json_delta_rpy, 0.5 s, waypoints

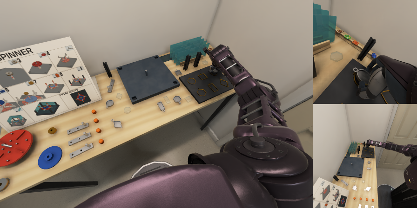R 528 -530 877, 17 3 -99, 12 -99 -1, 16, tips 14 19 91, 14 59 92, 5 37 53, -8 35 47, -18 35 43. Base. Camera 116 -26 1391, 50 -17 -85, -33 -95 0

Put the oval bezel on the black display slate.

{"arm": {"position": {"x": -2.8, "y": 3.0, "z": -9.6}, "rotation": {"roll": 0.0, "pitch": 0.0, "yaw": 0.1}, "grip": 0.01, "thumb": {"thumb_x": -0.5, "thumb_y": 4.0, "thumb_z": -1.5}, "index": {"index_x": 0.7, "index_y": -5.1, "index_z": -2.0}, "middle": {"middle_x": 0.0, "middle_y": 0.1, "middle_z": 0.0}, "ring": {"ring_x": 0.1, "ring_y": 0.9, "ring_z": -0.4}, "little": {"little_x": 0.2, "little_y": 0.0, "little_z": -0.1}}}
